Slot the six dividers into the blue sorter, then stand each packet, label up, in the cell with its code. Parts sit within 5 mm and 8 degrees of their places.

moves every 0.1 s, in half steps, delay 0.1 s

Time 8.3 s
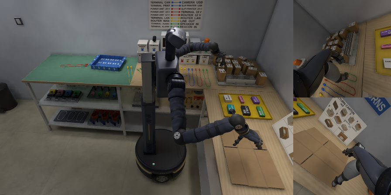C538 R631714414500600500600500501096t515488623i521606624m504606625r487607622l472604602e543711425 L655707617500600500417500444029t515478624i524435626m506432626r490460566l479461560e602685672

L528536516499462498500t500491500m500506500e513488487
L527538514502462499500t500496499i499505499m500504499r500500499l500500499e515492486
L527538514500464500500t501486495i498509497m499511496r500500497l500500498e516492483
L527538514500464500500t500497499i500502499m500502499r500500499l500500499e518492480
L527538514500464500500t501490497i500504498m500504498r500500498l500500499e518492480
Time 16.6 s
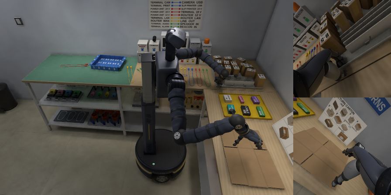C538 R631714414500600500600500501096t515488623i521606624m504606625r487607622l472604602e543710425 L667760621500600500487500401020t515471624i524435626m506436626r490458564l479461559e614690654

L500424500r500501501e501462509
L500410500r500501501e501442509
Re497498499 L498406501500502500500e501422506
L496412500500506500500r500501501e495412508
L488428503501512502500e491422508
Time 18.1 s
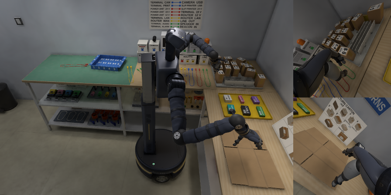C538 R631714414500600500600500501096t515488623i521606624m504606625r487607622l472604602e543710425 L651722623500600500431500428020t515471624i524436626m506436625r490460566l479461560e596662676

L465478505498536501500
L465480505500536500500
L466480506500536500500
L466478506500538500500
L464478506500538500500
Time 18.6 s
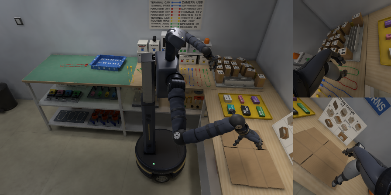C538 R631714414500600500600500501096t515488623i521606624m504606625r487607622l472604602e543710425 L641716625500600500411500455020t515471624i524436626m506436625r490460566l479461560e582664686

L465478505500536500500
L468482505498534501500
L474484504498528501500
L482488504500520500500
L489494502500512500500
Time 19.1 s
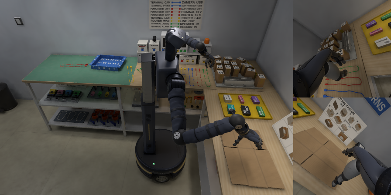C538 R631714414500600500600500501096t515488623i521606624m504606625r487607622l472604602e543710425 L634712626500600500402500482020t515471624i524436626m506436625r490460566l479461560e569667692

L496498500
hold
hold
L500500500500500500500 B501500499
B510500494
B525500486
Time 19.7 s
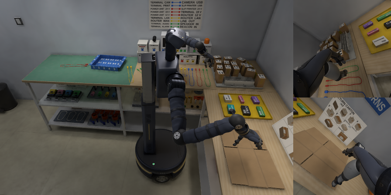C538 R631713414500600500600500500096t515488623i521606624m504606625r487607622l472604602e544710425 L634711625501600500401501484020t515471624i524436626m506436625r490460566l479461560e570668692

L507502500 B539499477
B546499473
R508504498 B545499474
B535499481
R491496501 B518500489
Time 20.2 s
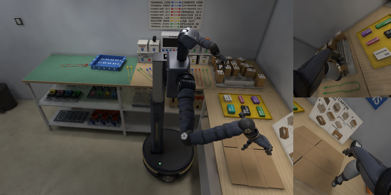C538 R641714404499600500600501491096t515488623i521606624m504606625r487607622l472604602e554710423 L663712615500600500400500493020t515471624i524436626m506436625r490460566l479461560e602668687

B504500493
B499500484
R494496501 B499500468
L504502495 B500500454
B500500443
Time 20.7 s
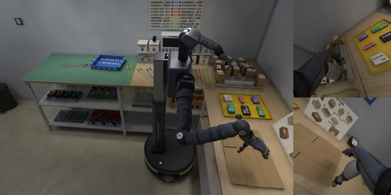C538 R627714397500600500599500483096t515488623i521606624m504606625r487607622l472604602e543710423 L667711605500600500400500502020t515471624i524436626m506436625r490460566l479461560e614668682

R498502497 B500500434
L497498499500502500500 B500500427
B500500425
B500500425
B500500429
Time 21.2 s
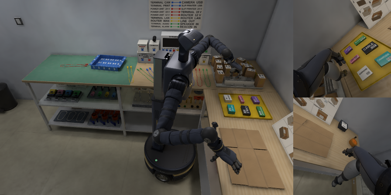C538 R583714382500600500591500458096t515488623i521606624m504606625r487607622l472604602e509710430 L676711572500600500404500528020t515471624i524436626m506436625r490460566l479461560e645668660

R500500500 B500500435
B500500444
B500500455
L499500503 B500500468
R504500502 L502500503 B500500483
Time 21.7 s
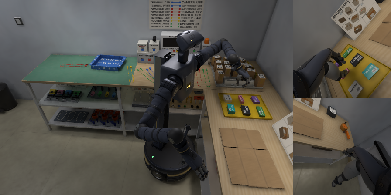C538 R549714379500600500581500441096t515488623i521606624m504606625r487607622l472604602e485710440 L676711548500600500411500546020t515471624i524436626m506436625r490460566l479461560e663668640

R505498501 L502500503
L502500503500498500500
hold
hold
hold
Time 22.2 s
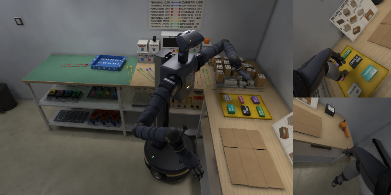C538 R548714379500600500580500441096t515488623i521606624m504606625r487607622l472604602e484710440 L677711547500600500411500546020t515471624i524436626m506436625r490460566l479461560e664668640

L515500505t500505500i500495500m500495500
L533500515t500513500i500487500m500487500
L557500528t500521500i500479500m500479500
L577500538t500525500i500475500m500475500
L587500547t500523500i500479500m500478500
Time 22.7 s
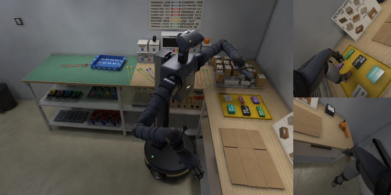C538 R548714379500600500580500441096t515488623i521606624m504606625r487607622l472604602e484710440 L688711552500600500411500546061t515491624i524414626m506415625r490460566l479461560e660671645

L590500555i500487500
L590500563
L586500567
L580500570
L576500575
